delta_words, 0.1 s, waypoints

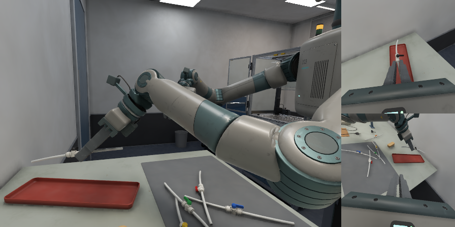R -7 122 749, -37 62 -69, -92 -14 37, 8. L -227 189 477, -71 70 3, 4 0 100, 12. Base. Camera 308, 0 15 99, 100 -3 0

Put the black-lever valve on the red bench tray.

R away 1 open 2 L right 0 tipaway 0 close 12 B500500500
